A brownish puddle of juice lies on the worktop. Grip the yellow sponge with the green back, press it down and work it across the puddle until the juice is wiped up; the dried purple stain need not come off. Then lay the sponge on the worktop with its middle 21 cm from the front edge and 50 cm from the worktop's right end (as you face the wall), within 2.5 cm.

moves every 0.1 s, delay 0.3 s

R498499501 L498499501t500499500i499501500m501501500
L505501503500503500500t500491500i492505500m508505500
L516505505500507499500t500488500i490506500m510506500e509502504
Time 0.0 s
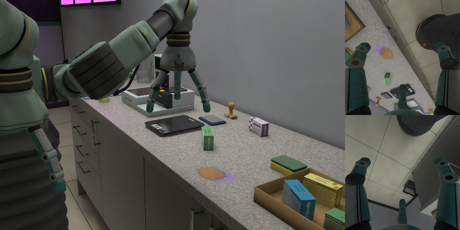C518 R436568377500600500586500551142t500418647i571541647m429541647e372527355 L503559458500600500414500449142t500582647i571459647m429459647e463528409

L530510509501512498500t500489500i490505500m510505500e520507509
L543516512501517498500t500492500i491505500m510505500e529511514
L552519516501521497500t500494500i490505500m510505500
L558522517501523497500t500495500i492505500m508505500
L560522518501524497500t500495500i497502500m503502500
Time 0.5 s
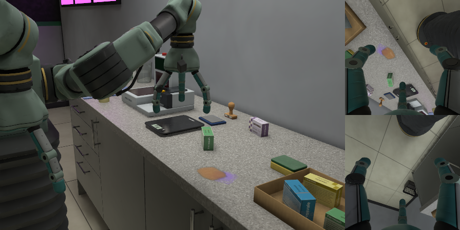C518 R436568377500600500586500551142t500418647i571541647m429541647e372527355 L507561459500600500411500454125t500571647i561465647m439465647e465529410

L561522518501525497500t500497500
L561522518501525497500t500495501i488507500m512507500
L561522518501525496500t500500499i499501500m501501500
L559522518501525496500t500498500i497502500m503502500
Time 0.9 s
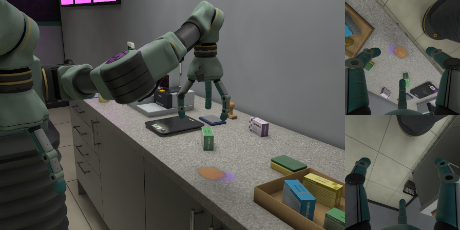C518 R436568377500600500586500551142t500418647i571541647m429541647e372527355 L524567464502600501403503475106t500564647i552470647m448470647e477533417

L557522517501525496500t500499499i505497499m495497499
L553521515501525496500t500498500
L547519514501525496500
L546520514501523496500m499499500
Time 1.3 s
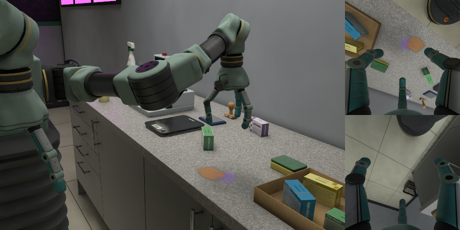C518 R436568377500600500586500551142t500418647i571541647m429541647e372527355 L543574470505600501400505502098t500561647i548472647m452472647e490540427

L548524514501520496500
L550527515501518497500e526524546
L549529515501517497500e525523549
L542527513501515498500e521517546
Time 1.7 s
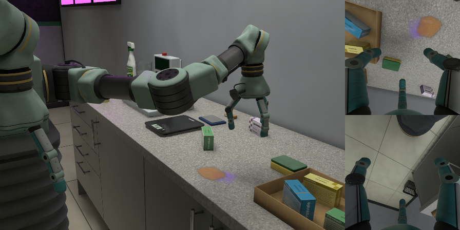C518 R436568377500600500586500551142t500418647i571541647m429541647e371527355 L559581474508600501404508527102t500559647i551470646m449470646e499546438

L532523510500512498500
R498498500 L520515507500509498500
L510507504
hold
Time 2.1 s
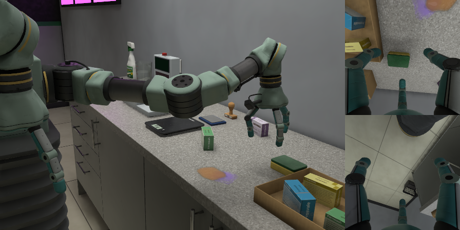C518 R436568377500600500586500551142t500418647i571541647m429541647e371527355 L575590479510599500411509545102t500559647i551470646m449470646e507552452

hold
hold
hold
hold
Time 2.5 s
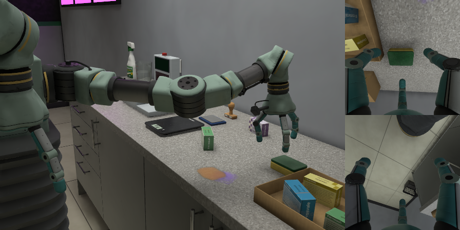C518 R436568377500600500586500551142t500418647i571541647m429541647e371527355 L580595481512599499415510552102t500559647i551470646m449470646e509554459

hold
L497497501
L496496501
hold
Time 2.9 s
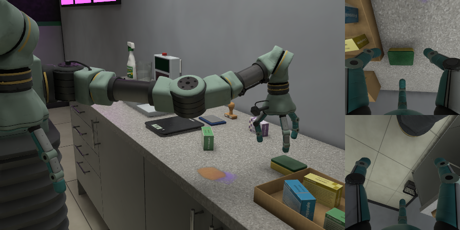C518 R436568377500600500586500551142t500418647i571541647m429541647e371527355 L580595481512599499415511552102t500559647i551470646m449470646e509554459

hold
hold
L499499500
L504508501500499500500
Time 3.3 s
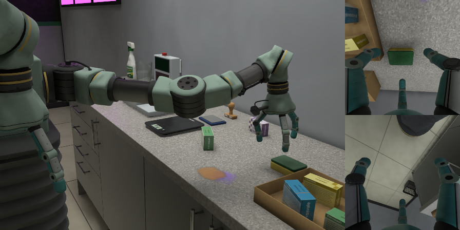C518 R436568377500600500586500551142t500418647i571541647m429541647e371527355 L580594481512599499415511552102t500559647i551470646m449470646e509554458

L510519502500498501500
L515530503500497501500
L517536503500497501500
L514538503
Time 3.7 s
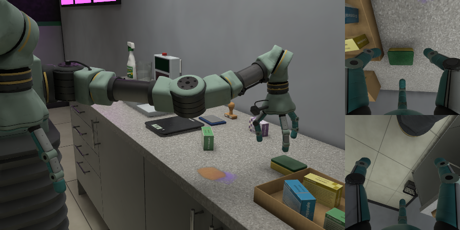C518 R436568377500600500586500551142t500418647i571541647m429541647e371527355 L580595481512599499415511552102t500559647i551470646m449470646e509554459

L510536502499498500500
L504532501
L501526500
L498517500
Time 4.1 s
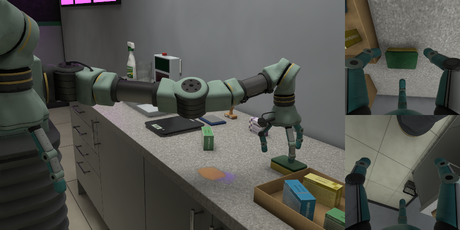C518 R436568377500600500586500551142t500418647i571541647m429541647e371527355 L586605482510599500413509549102t500559647i551470646m449470646e511557468

hold
hold
Lt500495500i495503500m504503500
Lt500488500i489507500m511507500
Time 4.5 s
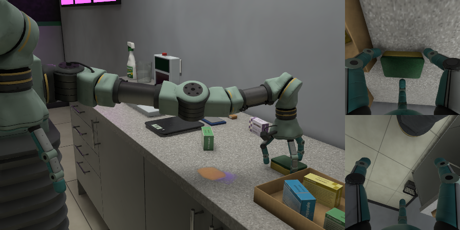C518 R436568377500600500586500551142t500418647i571541647m429541647e371527355 L588614482510599499413509548102t500559647i551470646m449470646e512561472

L497498501i489506500
Lt500492500i489506500m511506500
Lt500496500i489506500m511506500
Lt500494500i489506500m510506500
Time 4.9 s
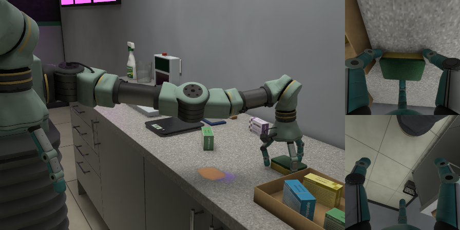C518 R436568377500600500586500551142t500418647i571541647m429541647e371527355 L588616482510599499413510548093t500554647i547473646m453473646e512561471

Lt500489500i490506500m510506500
Lt500488500i489506500m500499500
Lt500488500i500499500
Lt500498499i497501499m505502499
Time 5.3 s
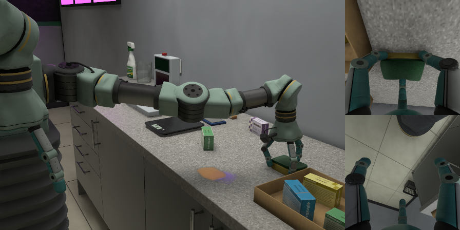C518 R436568377500600500586500551142t500418647i571541647m429541647e371527355 L588616482511599499413510548074t500547647i538478647m461478647e512561472

Lt500495498i492504498m513508498
Lt500495498i488507498m515510498
Li489506498
hold
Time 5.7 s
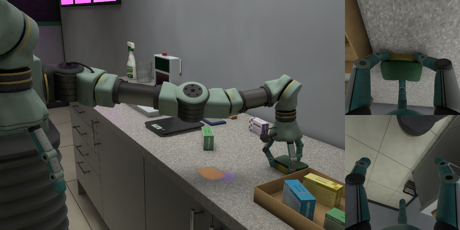C518 R436568377500600500586500551142t500418647i571541647m429541647e371527355 L588615482511599499413510548070t500539648i536479647m459475647e512561472

Lt500494499i492504498m510506498
Lt500494499i492504498m510506498
Lt500494499
Lt500494499i492504498m510506498
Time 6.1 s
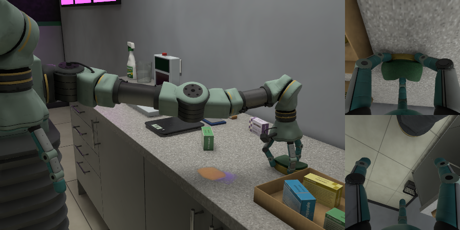C518 R436568377500600500586500551142t500418647i571541647m429541647e371527355 L588615482511599499413510548060t500538646i532483646m465480647e512561472

hold
Lm510506497
Lt500494498i492503498
L496499500
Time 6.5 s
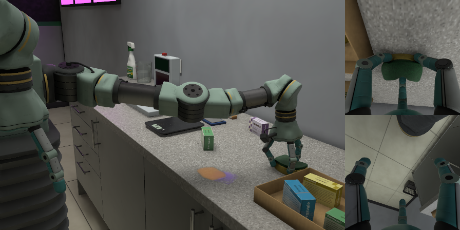C518 R436568377500600500586500551142t500418647i571541647m429541647e371527355 L588615482511599499413510548057t500537646i530484646m466481647e512561472

L495499500t500494499
Lm509505498
hold
Li493504498m510505498
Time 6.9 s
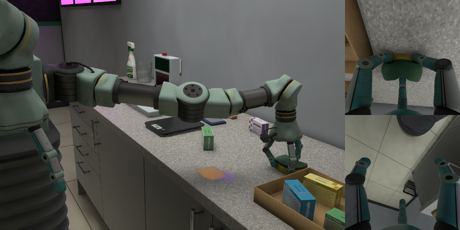C518 R436568377500600500586500551142t500418647i571541647m429541647e371527355 L588615482511599499413510548055t500535646i529484646m467481646e512561472

Lt500495499
hold
Lm510506498
L494492500
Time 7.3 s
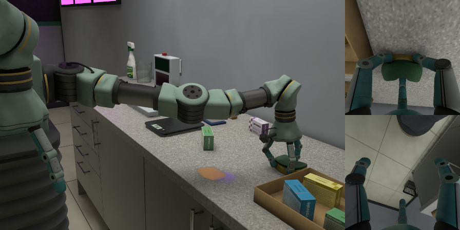C518 R436568377500600500586500551142t500418647i571541647m429541647e371527355 L587616482511599499413510548054t500535646i529484646m467481646e511562471

L490481500
L480470501t500495499i492503499
L466465502501500501500
L452468502501500502500
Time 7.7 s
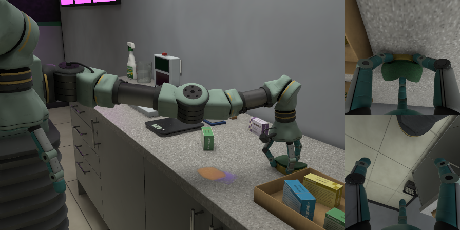C518 R436568377500600500586500551142t500418647i571541647m429541647e371527355 L587615482511599499413510548053t500534646i529485646m468481646e511562470

L439478501500500503500t500494499i492503498m510506498
L432488501500500504500
L427497502500500505500
L427504502500500506500t500494498m510506497
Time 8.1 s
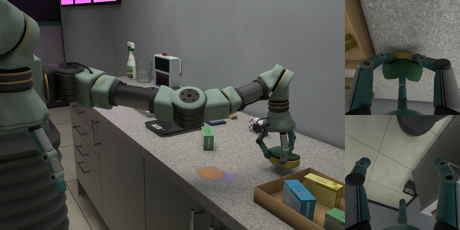C518 R436568377500600500586500551142t500418647i571541647m429541647e371527355 L580607482510599500413509548052t500534646i528485646m468482647e508563460

L428509503i492503497
L434513502m510506497
L443514502501500503500i492503498
L457513502501500503500t500495499
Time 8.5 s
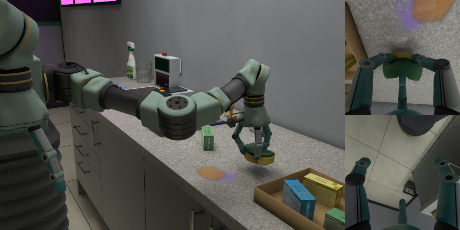C518 R436568377500600500586500551142t500418647i571541647m429541647e371527355 L559605482507600499413507548051t500533646i528486646m469482647e500563442

L474508502
hold
L495500501
hold
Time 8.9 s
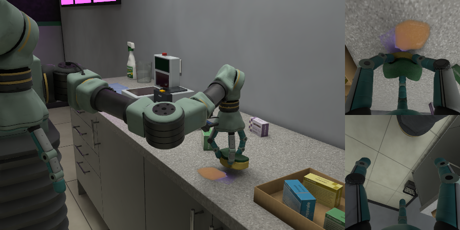C518 R436568377500600500586500551142t500418647i571541647m429541647e371527355 L541609482505600499413504548049t500532646i527486646m469482647e493565432

hold
hold
hold
hold
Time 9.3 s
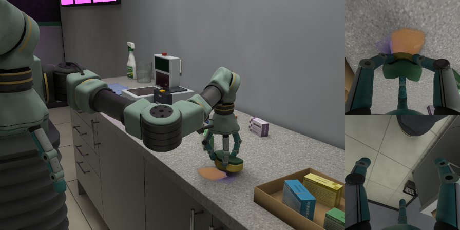C518 R436568377500600500586500551142t500418647i571541647m429541647e372527355 L538610482503600500413503548049t500532646i527486646m469482647e492565431

L500498500
L501498501
hold
hold
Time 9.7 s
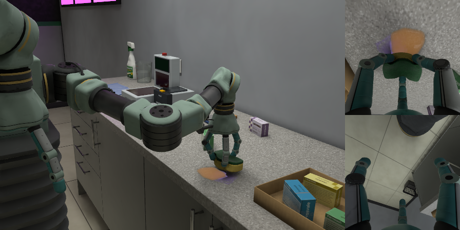C518 R436568377500600500586500551142t500418647i571541647m429541647e371527355 L538610482503600500412503548049t500532646i527486646m469482647e492565430

hold
hold
L500507500
L500515500e497514501
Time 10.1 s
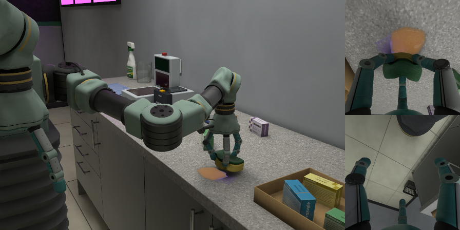C518 R436568377500600500586500551142t500418647i571541647m429541647e371527355 L539610482503600500412503548049t500532646i527486646m469482647e492565431

L497520498
L491518494
L481512489
L473506485
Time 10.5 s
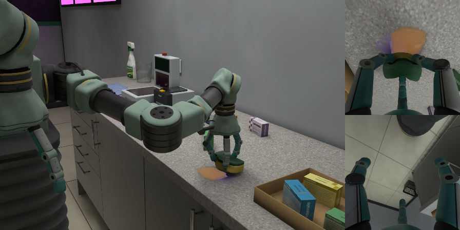C518 R436568377500600500586500551142t500418647i571541647m429541647e371527355 L539612482503600500412503548049t500532646i527486646m469482647e492567431

L467503482
L465502481
L464501480
L464501483
